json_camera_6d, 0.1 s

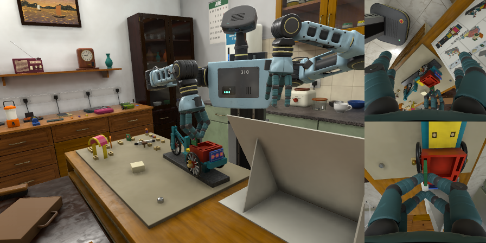R 49 45 789, 18 98 2, 85 -16 50, 0, tips 18 -7 131, 19 9 131, -19 6 130, -19 -5 130. L 308 -73 767, -3 97 25, -18 24 -95, 112, tips 19 66 131, 19 -66 131, -19 -66 131, -19 66 131. Base. Camera 404, -6 -97 -23
{"right": {"position": [0.049, 0.045, 0.789], "rotation": [-0.496, 0.072, 0.865, 0.850, -0.163, 0.501], "gripper": 0.000, "thumb": [0.018, -0.007, 0.131], "index": [0.019, 0.009, 0.131], "middle": [-0.019, 0.006, 0.130], "ring": [-0.019, -0.005, 0.130]}, "left": {"position": [0.308, -0.073, 0.767], "rotation": [0.983, 0.072, -0.169, -0.182, 0.237, -0.954], "gripper": 0.112, "thumb": [0.019, 0.066, 0.131], "index": [0.019, -0.066, 0.131], "middle": [-0.019, -0.066, 0.131], "ring": [-0.019, 0.066, 0.131]}, "base": [0.000, 0.000, 0.000]}

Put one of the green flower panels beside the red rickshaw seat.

{"right": {"position": [0.049, 0.047, 0.790], "rotation": [-0.490, 0.092, 0.867, 0.850, -0.174, 0.498], "gripper": 0.000, "thumb": [0.018, 0.003, 0.126], "index": [0.017, -0.007, 0.123], "middle": [-0.019, -0.007, 0.123], "ring": [-0.019, 0.007, 0.123]}, "left": {"position": [0.309, -0.073, 0.766], "rotation": [0.983, 0.070, -0.170, -0.182, 0.236, -0.955], "gripper": 0.112, "thumb": [0.019, 0.066, 0.131], "index": [0.019, -0.066, 0.131], "middle": [-0.019, -0.066, 0.131], "ring": [-0.019, 0.066, 0.131]}, "base": [0.000, 0.000, 0.000]}
